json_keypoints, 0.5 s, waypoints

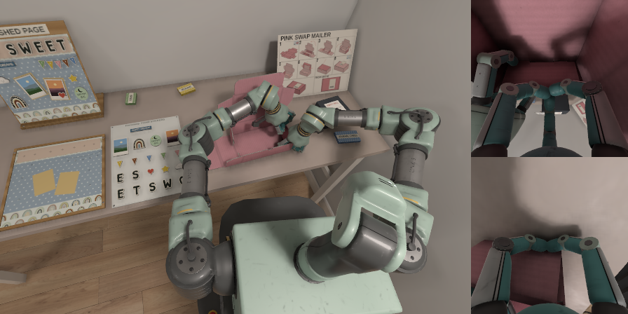R 513 -166 -1, 18 8 -98, -94 31 -15, 8, tips 0 -12 131, 6 0 130, -16 8 129. L 575 -137 65, 13 -49 -86, 74 62 -24, 1, tips 0 8 131, 2 -5 129, -11 -6 129. Base. Camera -26 175 822, 52 -11 -85, -10 -99 7
{"right": {"points": [491.1, -175.7, 116.4, 526.0, -170.0, 0.8, 499.4, -161.3, -3.3], "thumb": [0.0, -12.1, 131.4], "index": [6.2, -0.3, 130.4], "middle": [-16.1, 8.5, 129.2]}, "left": {"points": [559.7, -78.1, 168.2, 583.0, -130.3, 62.2, 567.2, -143.5, 67.3], "thumb": [0.0, 7.7, 131.1], "index": [2.5, -4.9, 129.0], "middle": [-11.1, -6.0, 129.0]}, "base": [0.0, 0.0, 0.000]}

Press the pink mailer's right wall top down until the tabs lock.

{"right": {"points": [500.1, -176.8, 142.5, 538.7, -172.8, 25.7, 486.8, -157.1, 21.8], "thumb": [0.0, -18.1, 131.9], "index": [22.3, 15.3, 133.6], "middle": [-26.7, 16.6, 134.0]}, "left": {"points": [561.3, -81.6, 137.2, 581.8, -130.1, 28.9, 567.1, -142.8, 33.6], "thumb": [0.0, 6.1, 130.9], "index": [2.4, -1.8, 131.2], "middle": [-0.9, -1.7, 131.0]}}
